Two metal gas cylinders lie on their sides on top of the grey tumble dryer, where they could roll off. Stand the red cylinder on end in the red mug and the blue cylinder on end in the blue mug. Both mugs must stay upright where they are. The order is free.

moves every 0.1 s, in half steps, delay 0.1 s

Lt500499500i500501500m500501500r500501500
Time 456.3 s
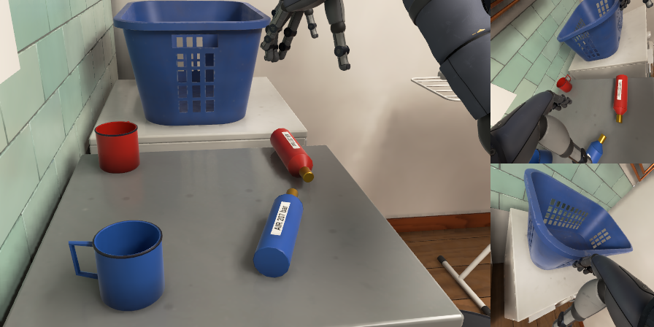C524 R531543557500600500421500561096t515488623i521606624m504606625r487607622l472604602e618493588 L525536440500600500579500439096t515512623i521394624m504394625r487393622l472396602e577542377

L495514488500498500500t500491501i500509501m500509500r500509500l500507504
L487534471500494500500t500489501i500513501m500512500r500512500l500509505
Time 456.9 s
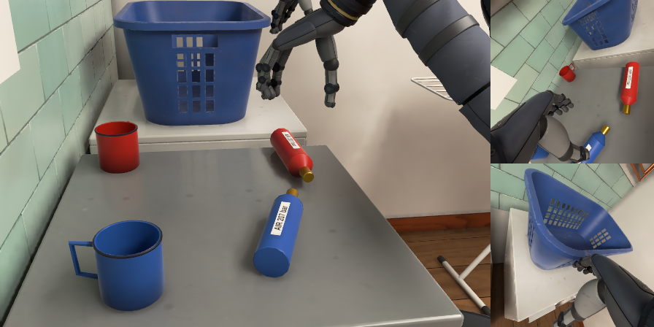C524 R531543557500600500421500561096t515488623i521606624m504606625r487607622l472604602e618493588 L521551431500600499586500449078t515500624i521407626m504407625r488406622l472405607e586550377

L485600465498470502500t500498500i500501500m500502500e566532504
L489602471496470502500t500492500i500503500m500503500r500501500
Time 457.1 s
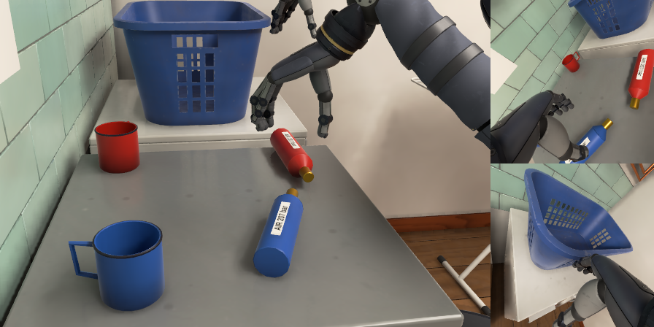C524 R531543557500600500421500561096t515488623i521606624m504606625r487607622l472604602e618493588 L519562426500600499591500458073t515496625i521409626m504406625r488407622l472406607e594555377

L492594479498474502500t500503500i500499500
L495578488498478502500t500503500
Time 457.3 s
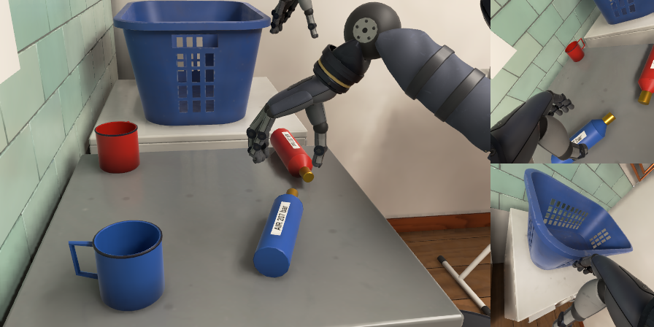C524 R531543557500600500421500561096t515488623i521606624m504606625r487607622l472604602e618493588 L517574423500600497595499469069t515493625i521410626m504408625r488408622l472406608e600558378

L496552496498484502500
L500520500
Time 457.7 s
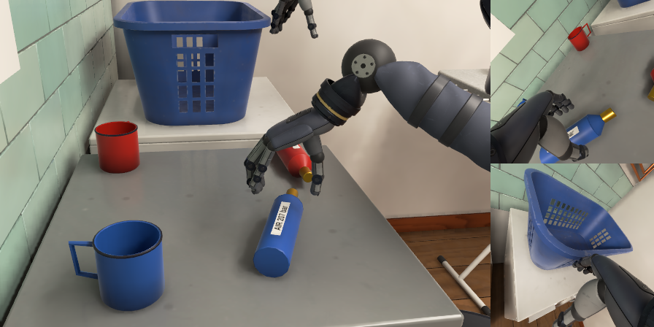C524 R531543557500600500421500561096t515488623i521606624m504606625r487607622l472604602e618493588 L517583422499600497597500477073t515497625i521409626m504408625r488408622l472406608e605562380

L500504500
L498524500
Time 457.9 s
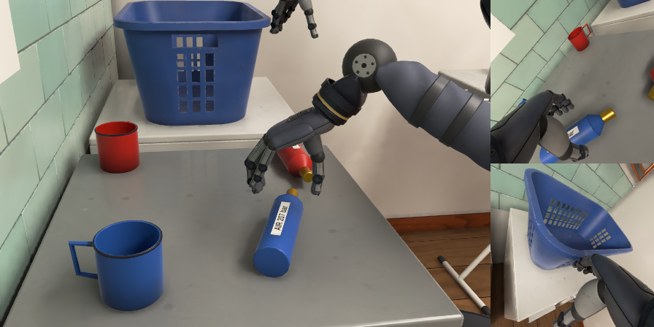C524 R531543557500600500421500561096t515488623i521606624m504606625r487607622l472604602e618493588 L517583422499600497597500477073t515497625i521409626m504408625r488408622l472406608e605562380

L498544498
L498548498
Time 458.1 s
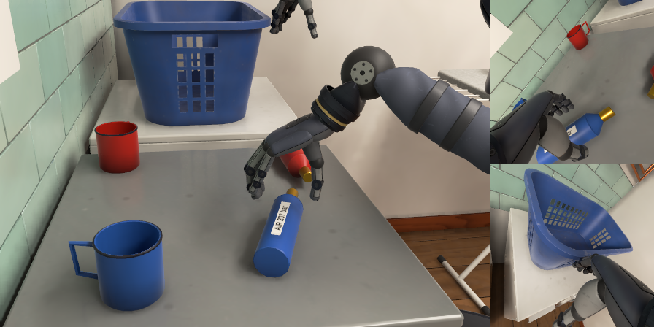C524 R531543557500600500421500561096t515488623i521606624m504606625r487607622l472604602e618493588 L516586422499600497597500477074t515497625i521409626m504408625r488408622l472406608e606563380

L500546500t500497500i500503500m500504500r500504500l500504501
L500536500i500504500m500505500r500505500
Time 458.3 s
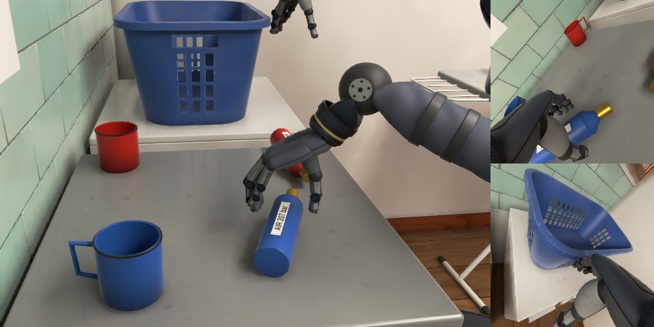C524 R531543557500600500421500561096t515488623i521606624m504606625r487607622l472604602e618493588 L516592422499600496597500477073t515497625i521409626m504409625r488408622l472406608e608564381

L502526500t500497500m500505500r500505500l500504501
Lt500497500i500504500m500505500r500505500l500507501
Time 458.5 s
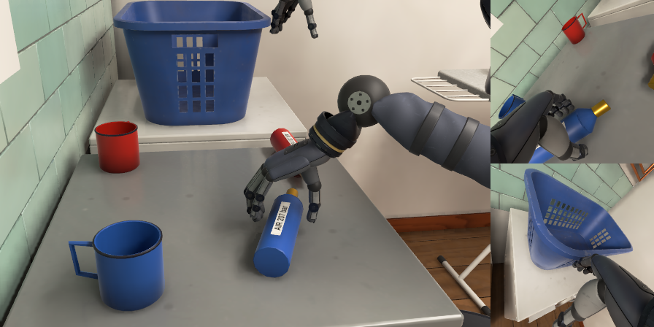C524 R531543557500600500421500561096t515488623i521606624m504606625r487607622l472604602e618493588 L516595422499600497597500477068t515495625i521412626m504412625r488412622l472410609e609566382

L500502502t500497500i500504500m500505500r500505500
Lt500497500i500504500m500505500r500505500l500505500
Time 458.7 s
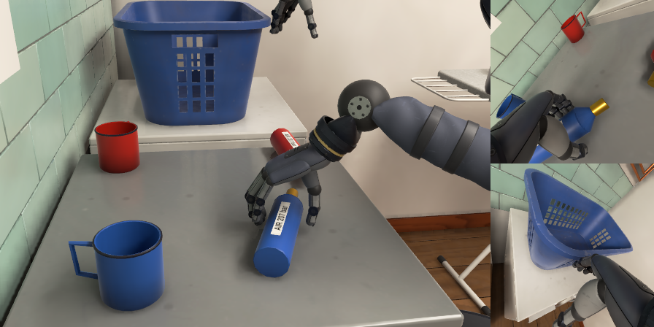C524 R531543557500600500421500561096t515488623i521606624m504606625r487607622l472604602e618493588 L516596422499600497597500477064t515494625i521414626m504415625r488415622l472414609e610566382

L500500500t500497500i500504500m500505500r500505500l500504500
Lt500496500i500504500m500505500r500505500l500504500
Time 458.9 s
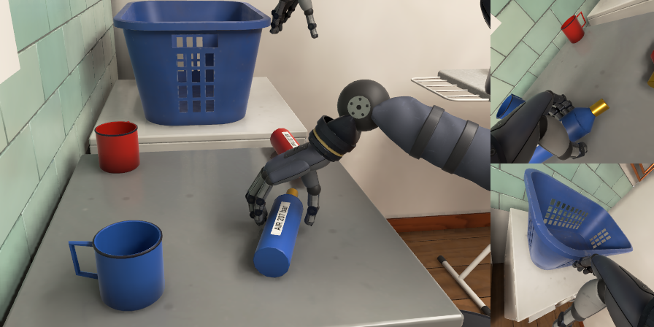C524 R531543557500600500421500561096t515488623i521606624m504606625r487607622l472604602e618493588 L516596422499600497597500477059t515492625i521416626m504418625r488418622l472417609e610566382

Li500505500m500505500r500505500l500505500
Lt500496500i500505500m500505500r500505500l500504500
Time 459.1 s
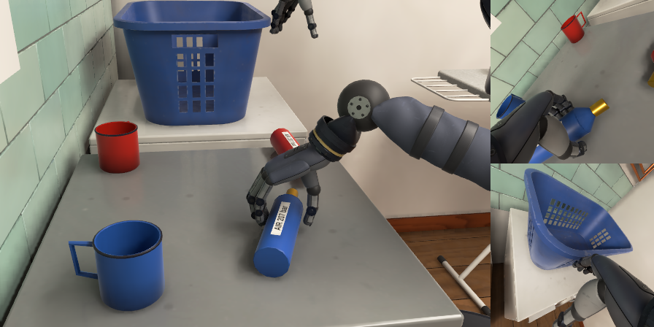C524 R531543557500600500421500561096t515488623i521606624m504606625r487607622l472604602e618493588 L516597422499600497597500477054t515490625i521419626m504421625r488421622l472420609e610566382

Lt500496500i500505500m500501500r500505500l500504500
Lt500496500i500506500r500499500l500505500
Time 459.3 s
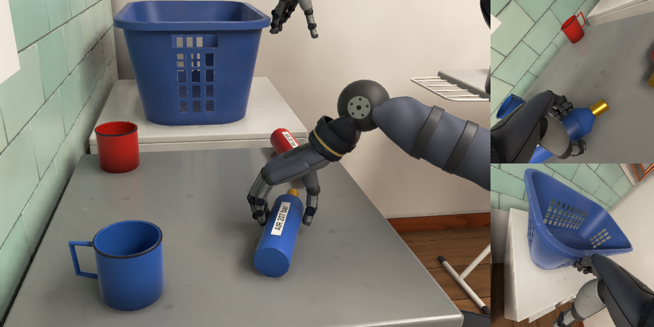C524 R531543557500600500421500561096t515488623i521606624m504606625r487607622l472604602e618493588 L516597422499600497597500477050t515488625i521422626m504423626r488423622l472423609e610566382

Lt500501500i500506500m500499500
Lt500494499i500503499m500502499r500501500
Lt501480497i500509498m500506499l501501500
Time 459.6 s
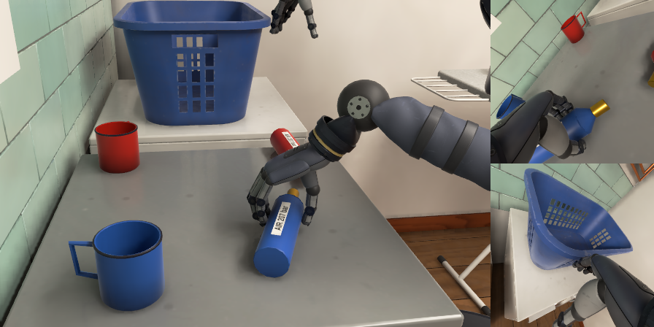C524 R531543557500600500421500561096t515488623i521606624m504606625r487607622l472604602e618493588 L516597422499600497597500477049t515488625i521425626m504423626r488422622l472426609e610566382

Lt502467493i500514497m500509498r500504499l501501500
Lt503466491i499516496m500509498r500505499
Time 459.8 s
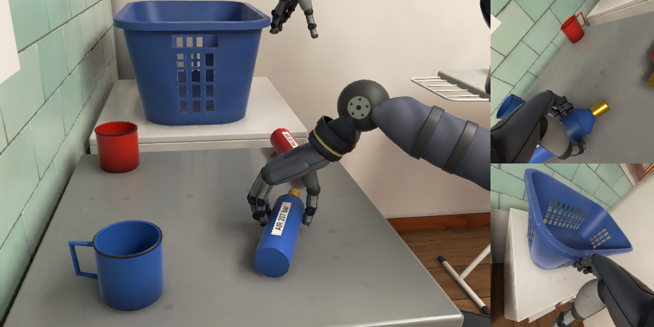C524 R531543557500600500421500561096t515488623i521606624m504606625r487607622l472604602e618493588 L516597422499600496597500477047t515487624i521425625m504424625r488424622l472426609e610566382

L500496500502500500500t503465491i499518496m500511498l500502500
L494486497510496499500i499519495
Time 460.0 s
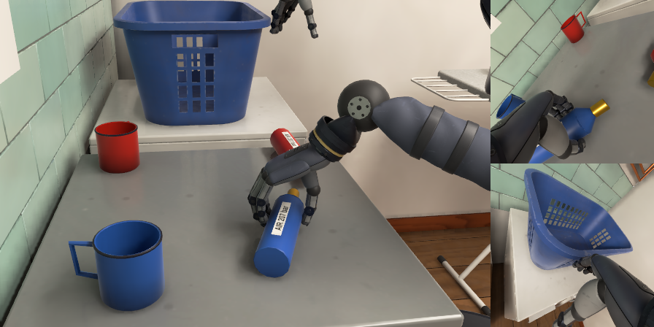C524 R531543557500600500421500561096t515488623i521606624m504606625r487607622l472604602e618493588 L516597422499600496597500477045t515485624i521425625m504424625r488424621l473426609e610566382

L489472493520492496500m500511497
L485462489529490495500t501466491
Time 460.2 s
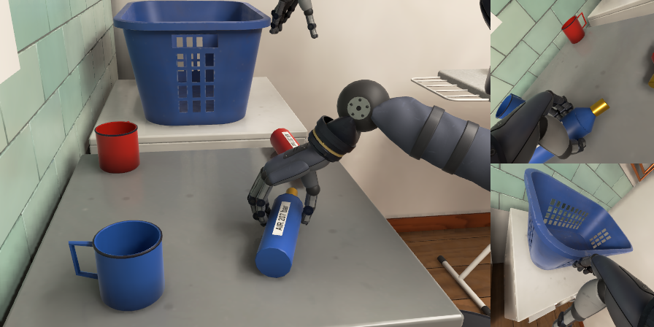C524 R530543557500600500421500561096t515488623i521606624m504606625r487607622l472604602e618493588 L516596422500600500598500478045t516485624i521425625m504425626r487425621l472426609e610566382

L483458484533486495500
L484458480532486497500
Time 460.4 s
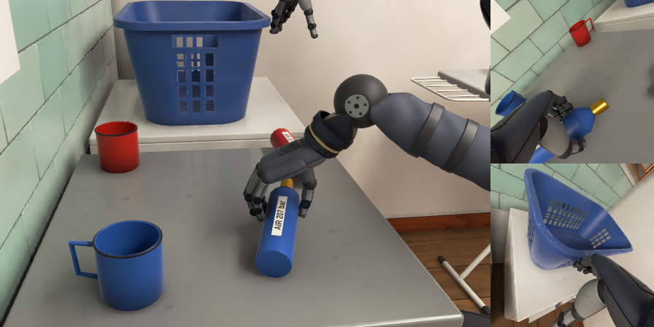C524 R531543557500600500421500561096t515488623i521606624m504606625r487607622l472604602e618493588 L514592421502599511598500482045t516485625i520425625m504425625r487425621l472427609e609566382

L484460478534486497500
L484462474534486497500
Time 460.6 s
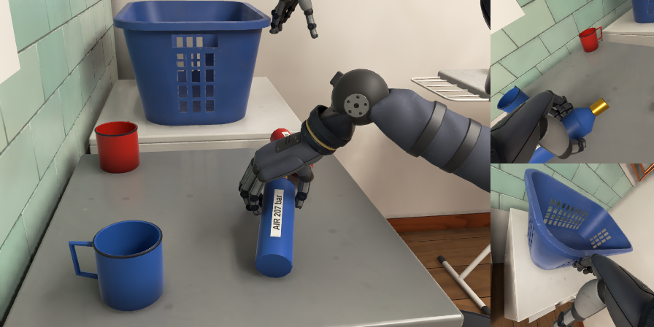C524 R530543557500600500421500561096t515488623i521606624m504606625r487607622l472604602e618493588 L512587419503597523599500487045t516485625i520425625m503425625r487425621l472427609e608567383

L487464471534486497500
L489466469534486499500
